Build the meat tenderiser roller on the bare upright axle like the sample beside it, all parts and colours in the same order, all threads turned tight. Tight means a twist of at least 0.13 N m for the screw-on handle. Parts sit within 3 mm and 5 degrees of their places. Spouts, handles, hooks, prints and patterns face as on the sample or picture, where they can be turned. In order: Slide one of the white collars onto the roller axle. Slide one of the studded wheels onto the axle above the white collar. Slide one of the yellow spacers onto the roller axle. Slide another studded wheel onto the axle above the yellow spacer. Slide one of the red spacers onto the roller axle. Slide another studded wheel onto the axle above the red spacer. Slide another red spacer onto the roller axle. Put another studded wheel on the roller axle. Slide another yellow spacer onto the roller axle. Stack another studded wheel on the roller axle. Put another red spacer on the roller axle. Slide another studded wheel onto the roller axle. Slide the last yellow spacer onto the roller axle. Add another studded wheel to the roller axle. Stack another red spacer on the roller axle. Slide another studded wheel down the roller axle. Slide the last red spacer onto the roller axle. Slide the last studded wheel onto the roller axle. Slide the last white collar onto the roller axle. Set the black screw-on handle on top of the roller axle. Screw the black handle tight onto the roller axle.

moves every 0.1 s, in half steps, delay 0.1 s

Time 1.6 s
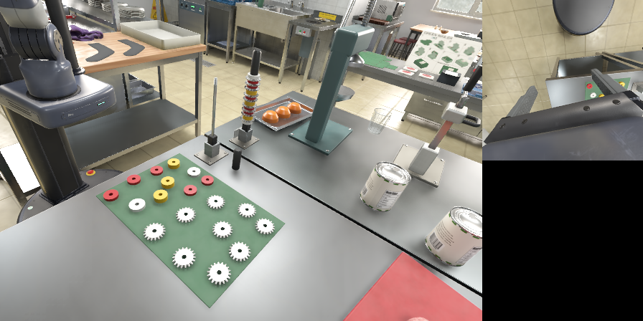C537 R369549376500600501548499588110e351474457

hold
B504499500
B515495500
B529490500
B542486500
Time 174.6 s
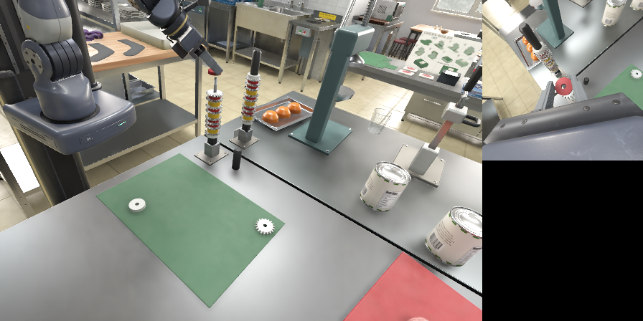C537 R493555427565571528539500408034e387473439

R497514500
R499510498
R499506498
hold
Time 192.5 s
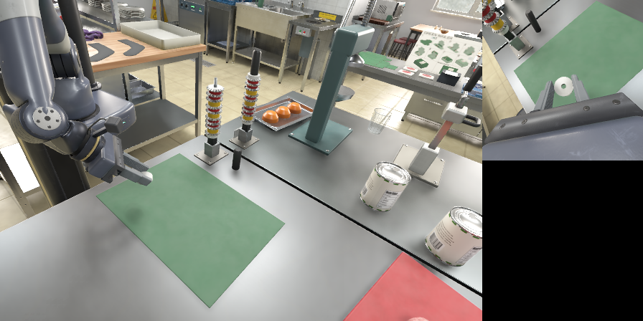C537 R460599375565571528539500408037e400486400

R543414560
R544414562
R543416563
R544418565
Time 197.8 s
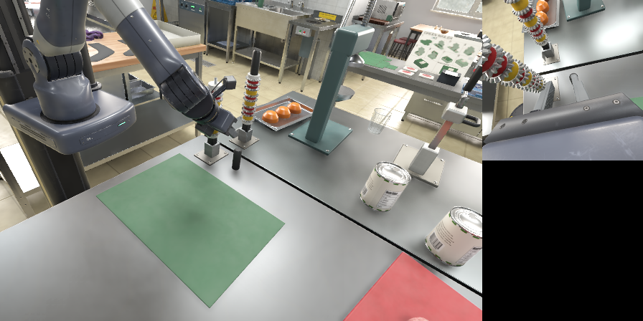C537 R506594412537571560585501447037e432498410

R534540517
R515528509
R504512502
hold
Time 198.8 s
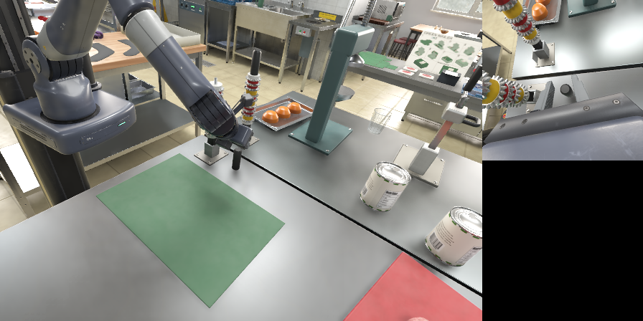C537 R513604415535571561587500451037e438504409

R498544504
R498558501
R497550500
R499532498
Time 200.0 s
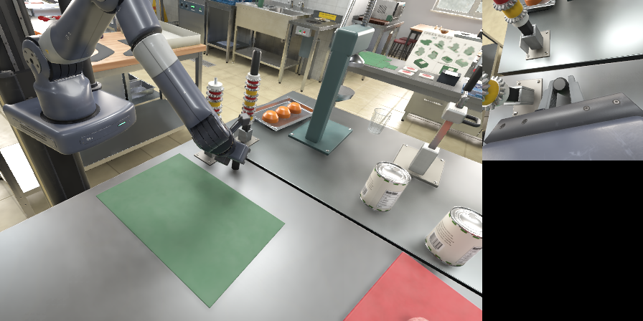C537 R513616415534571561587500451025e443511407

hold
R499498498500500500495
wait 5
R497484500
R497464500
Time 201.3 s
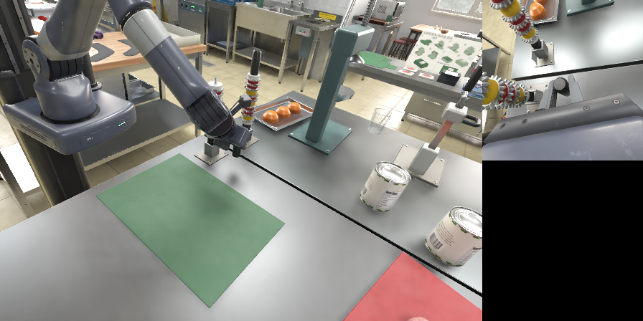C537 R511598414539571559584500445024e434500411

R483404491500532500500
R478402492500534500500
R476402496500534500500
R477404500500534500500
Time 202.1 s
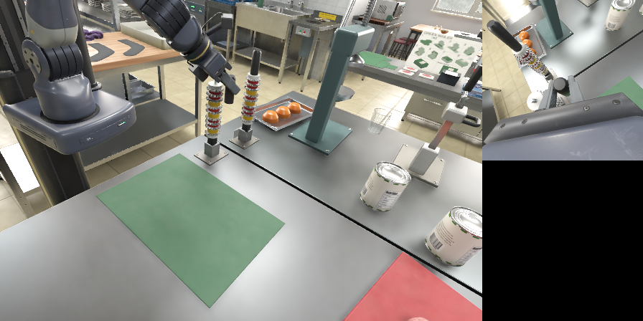C537 R503555417563571531545500410024e400476431

R477434539500516500500
R479454537500506500500
R484480525
R491498515
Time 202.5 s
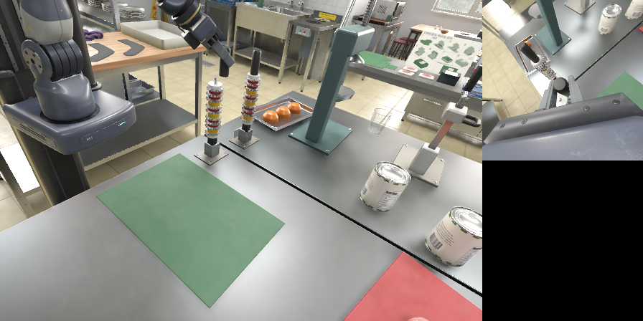C537 R499547424564571528540500408024e389473438

R497504505
hold
hold
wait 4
R488498507
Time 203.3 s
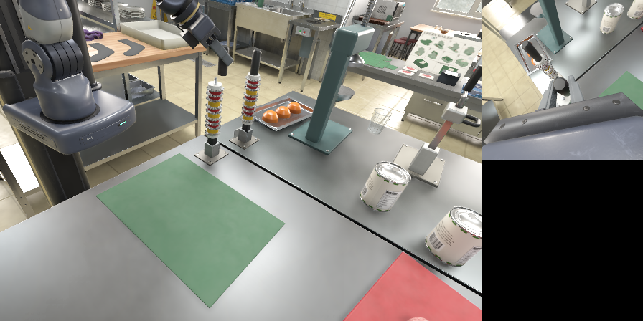C537 R499548424564571528540500408024e389473438

R477500513
R477504513
R482510509
R489512506
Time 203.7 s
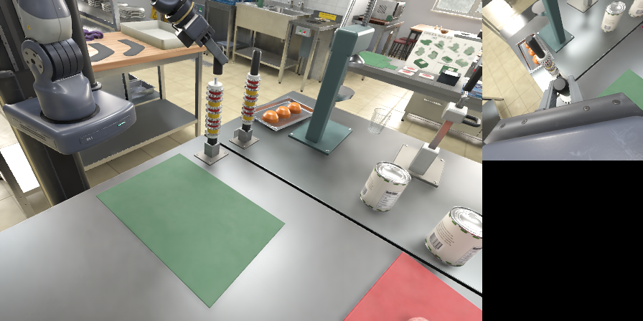C537 R495549427564571528540500408024e385473440

R496510501
R499510498
R499510498
hold
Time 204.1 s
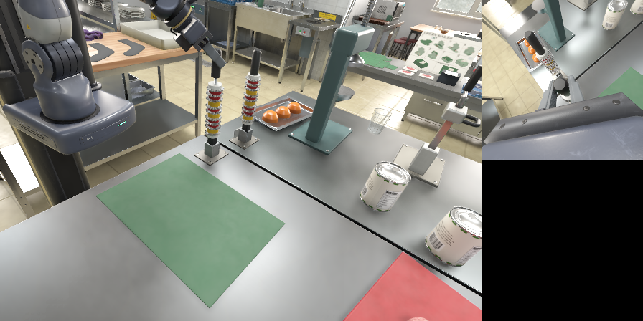C537 R494551427564571528540500408024e386473440

hold
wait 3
R500502500
R500506500
R499508498
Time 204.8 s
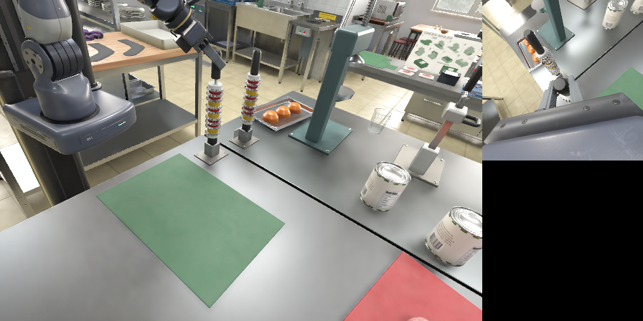C537 R494552427564571528540500408024e386473439

R497508500
R497506500
hold
R499500498
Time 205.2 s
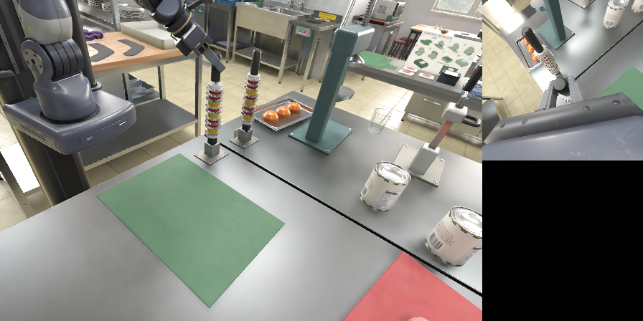C537 R494554427564571528540500408024e387473439

hold
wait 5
R499498498500500500512
hold
hold
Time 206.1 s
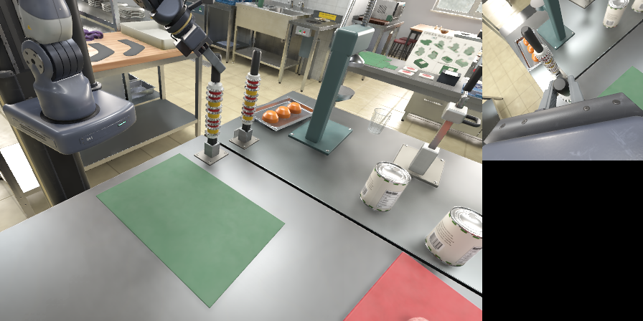C537 R494554427564571528540500408034e387473439

hold
hold
R497500500496502508500
R497502500492500516500
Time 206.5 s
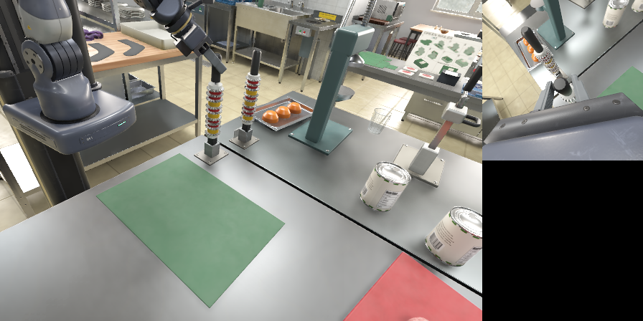C537 R494554427564572528540500408036e387473439

R497502500490500523500
R496502498488500530500
R493502498486500531500
R495500497486500531500
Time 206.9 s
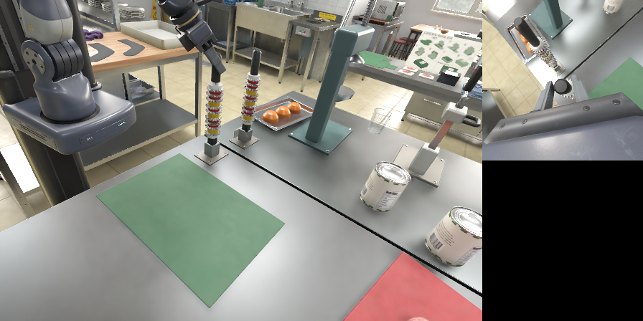C537 R494554427549585521540500408036e391473439

R495500497486500531500
R495502497486500531500
R495502497487500531500
R495500497487502531500
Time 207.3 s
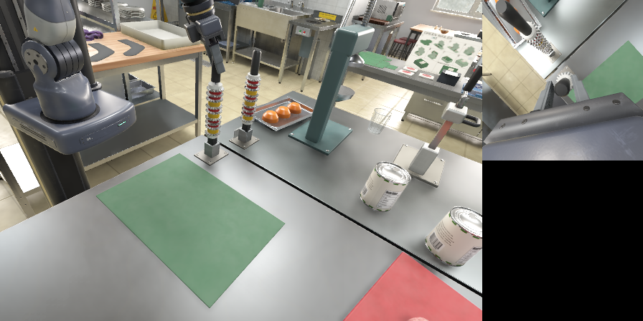C537 R492555426527595512540500408036e399475438

R493498498487502531500
R493498498487500528500
R496500498490500523500
R496500498494500515500
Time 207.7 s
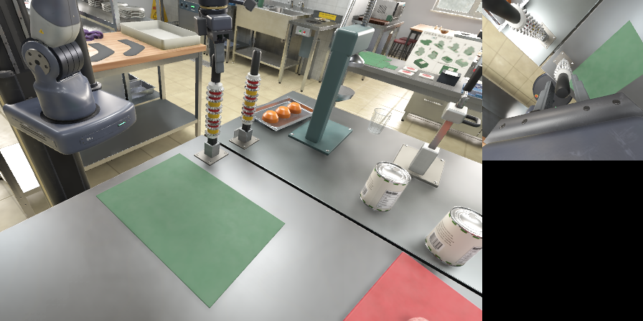C537 R492554426505600502539500408036e408478438

R497500500498500507500
hold
hold
hold
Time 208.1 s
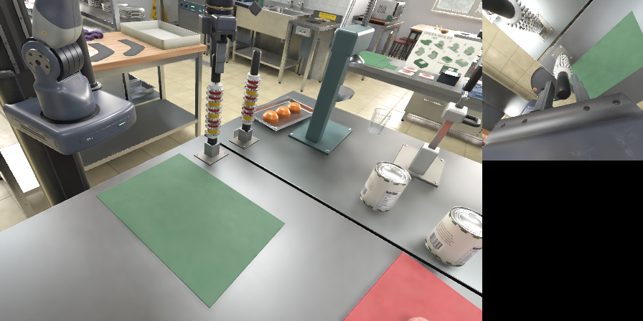C537 R491555426500600500539500408036e409478438

hold
R496500498500484500497
R493502498500468500500
R496502498500450500500
R497500500500432500500
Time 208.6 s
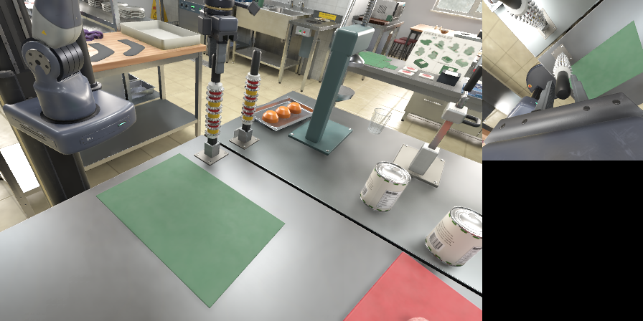C537 R491555426500600500564500423033e409478438

R499498498500414500500
R499498498500402500500
R497498500500396500500
R497498500500394500500
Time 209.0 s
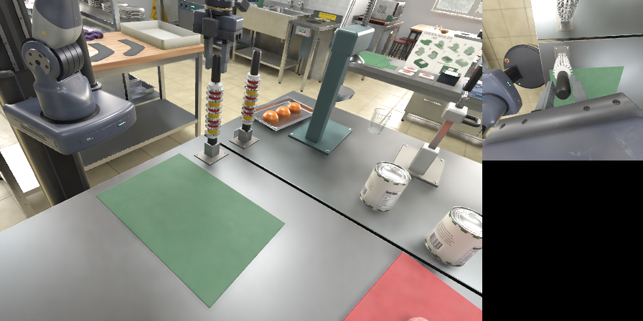C537 R491555426500600501599500486033e409478438

R497498500500396500500
R499500498500396500500
R499500498499396498500
R499498498499394498500
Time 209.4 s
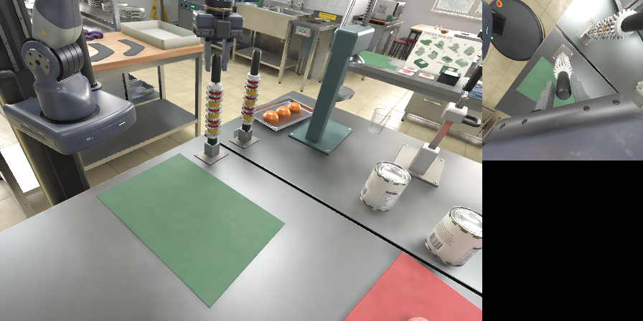C537 R491555426500600501585499552033e409478438

R497498500500394500500
R497500500498396501500
R497500500499394498500
R498498501500394500500
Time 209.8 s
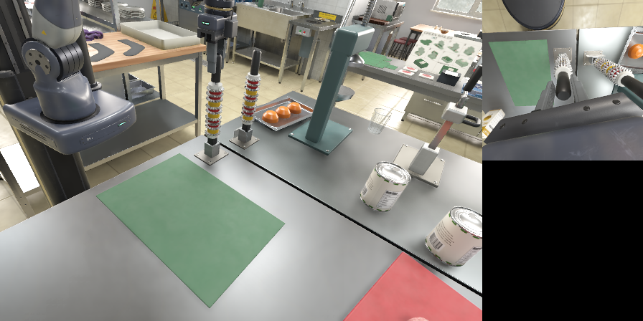C537 R491555426500600501512499599033e409478438

R499498498500396500500
R499500498499396498500
R497498500499394498500
R497498500498394501500
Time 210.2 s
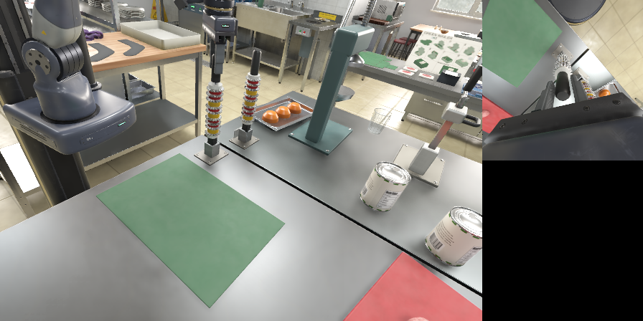C537 R491555426500600501446499584033e409478438

R499498498498394501500
R499500498499394498500
R497500500499396498500
R497498500500394500500
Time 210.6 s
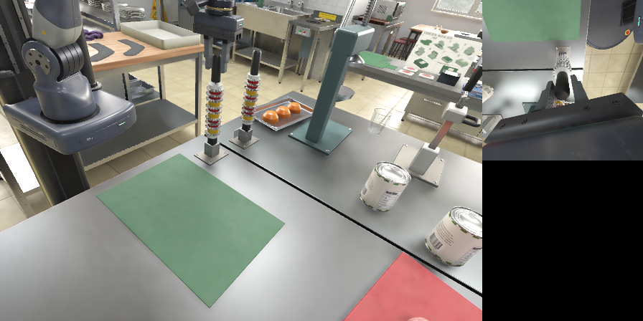C537 R491555426500600501402500521033e409478438

R499498498500394500500
R499500498500394500500
R497500500499396498500
R497498500499398498500
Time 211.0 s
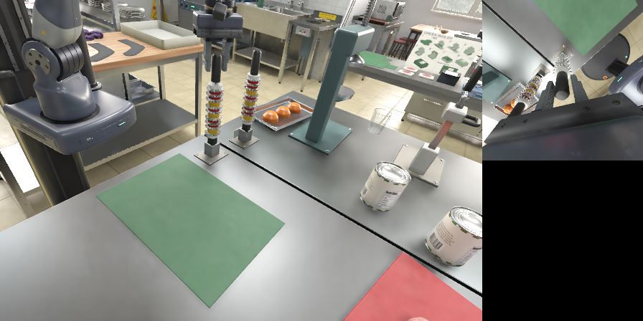C537 R491555426500600501416501445033e409478438

R497498500500408500500
R499498498500424500500
R499498498500456500500
R499498498500486500500
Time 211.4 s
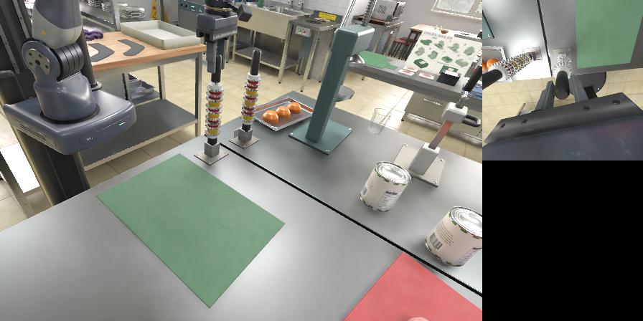C537 R491555426500600501457501410033e409478438

hold
hold
R497500500
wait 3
R499498498499500498488
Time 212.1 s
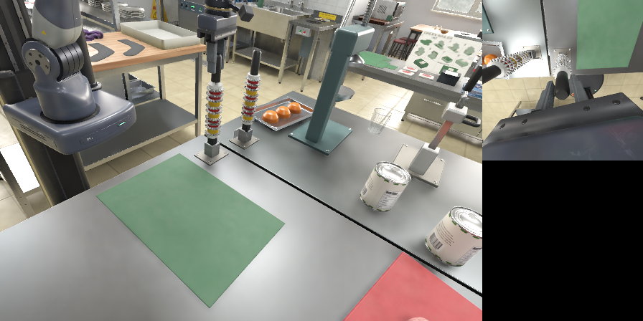C537 R491555426500600501457501409033e409478438

R500498500499504498500
R498498501500530500500
R497498500500560500500
R497498500502584499500
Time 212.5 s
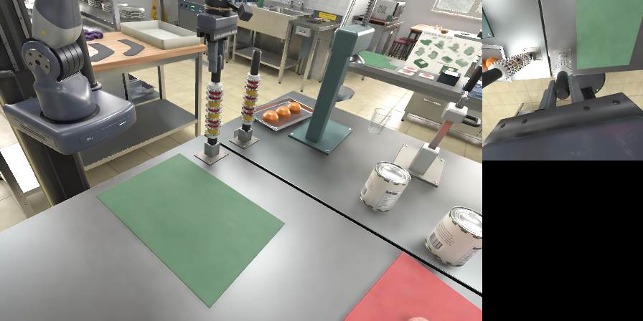C537 R491555426500600500444500417025e409478438

R497498500503600500500
R499498498503604500500
R497498500502604499500
R497498500502606499500
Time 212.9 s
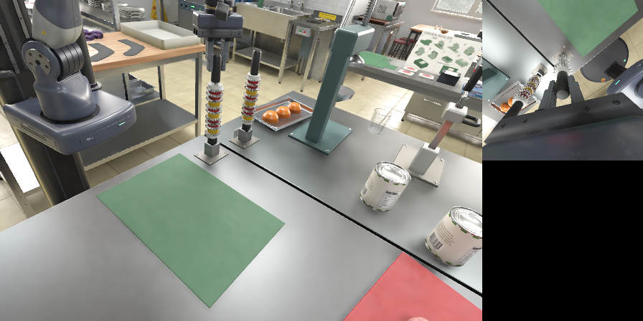C537 R491555426500600500403500476025e409478438

R498498501502606499500
R500498500502606499500
R499498498502606499500
R499498498503606498500
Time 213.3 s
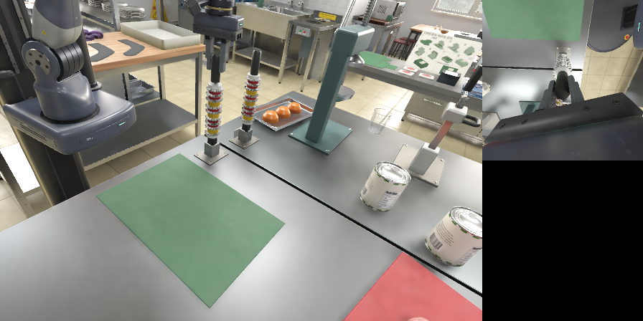C537 R491555426500600500415500552025e409478438

R499498498502606499500
R497498500502604499500
R497498500502606499500
R497498500502606499500
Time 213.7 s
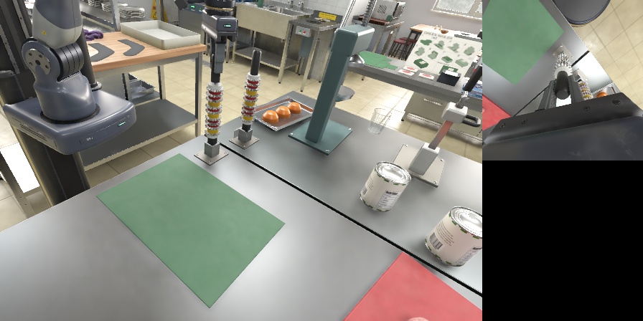C537 R491555426500600500478500598025e409478438

R500498500502606499500
R500498500502606499500
R499498498502606499500
R497498500502604499500
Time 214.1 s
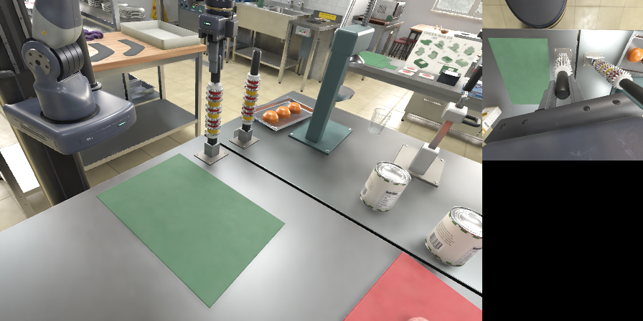C537 R491555426500600500554500584025e409478438

R497498500502606499500
R497498500502606499500
R499498498502606499500
R499498498502606499500
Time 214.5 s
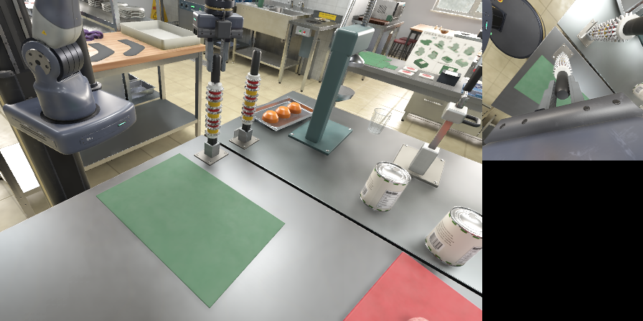C537 R491555426500600500598500520025e409478438

R498498501502604499500
R498498501502604499500
R497498500502606499500
R499498498502606499500
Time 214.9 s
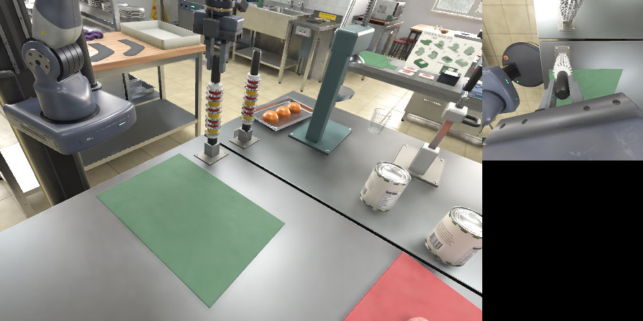C537 R491555426500600501583500444025e409478438

R499498498502602499500
R500498500502592499500
R498498501502576499510
R497498500500544500508
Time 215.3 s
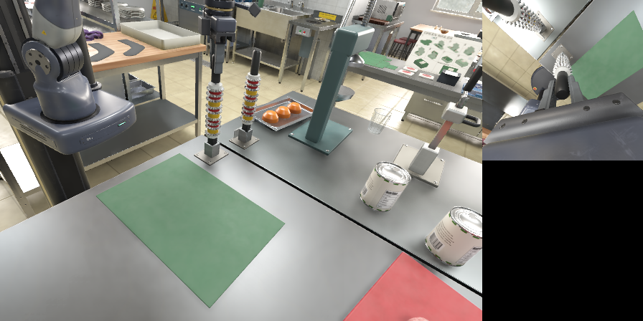C537 R491555426500600501526501403025e409478438

R497498500500516500500
hold
hold
hold
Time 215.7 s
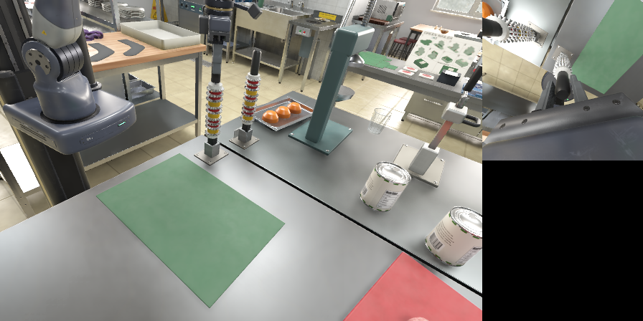C537 R491555426500600501513501401033e409478438

hold
hold
R499500498499468498500
R499500498499436498500
R497498500500414500500
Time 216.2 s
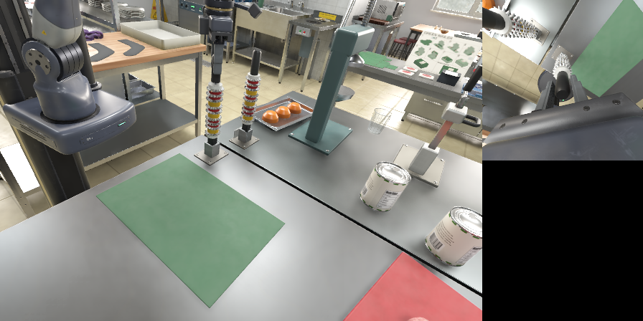C537 R491555426500600500544500410033e409478438

R497498500500402500500
R497498500500396500500
R497498500500396500500
R499500498499394498500
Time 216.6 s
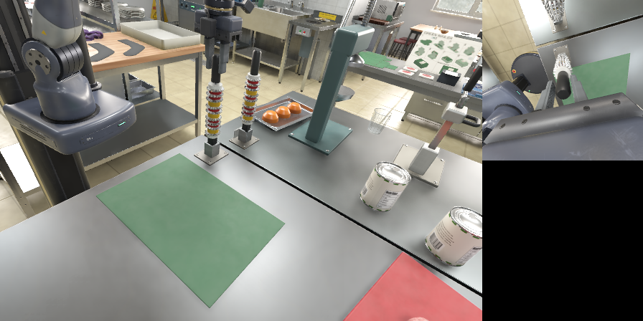C537 R491555426500600501590500457033e409478438

R499500498499394498500
R497498500498394501500
R497498500498394501500
R499500498500396500500
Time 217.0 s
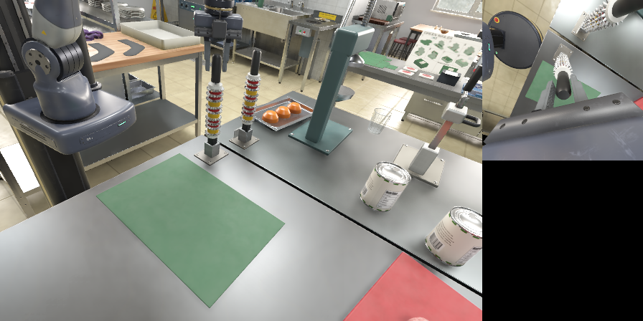C537 R491555426500600500594500535033e409478438

R499500498500396500500
R499498498499394498500
R497498500499394498500
R497498500500394500500
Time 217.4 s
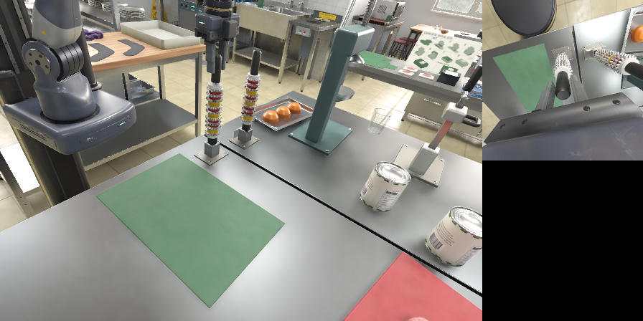C537 R491555426501600501542499591033e409478438

R497500500498396501500
R499500498497396500500
R499498498499394498500
R497498500500396500500
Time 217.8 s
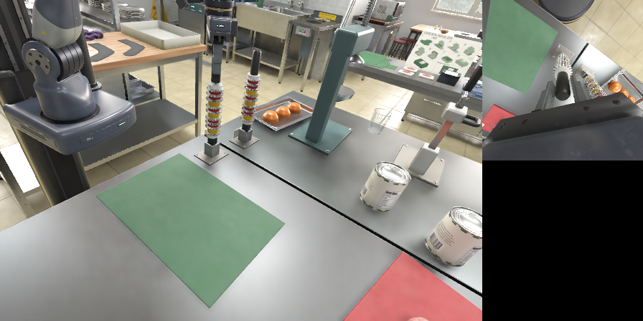C537 R491555426501600501465500594033e409478438

R497498500500394500500
R500498500498394501500
R499500498497396500500
R497500500499394498500
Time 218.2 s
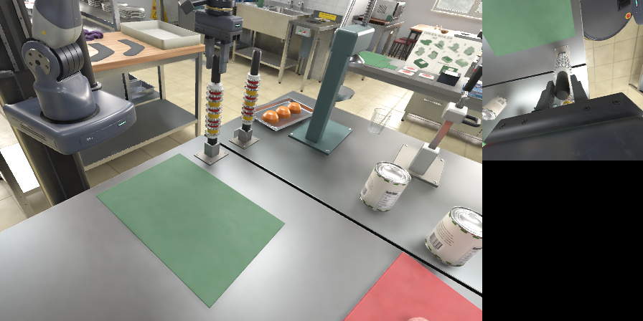C537 R491555426500600500409500540033e409478438

R497498500500396500500
R499498498500394500500
R499500498500396500500
R497498500499396498500
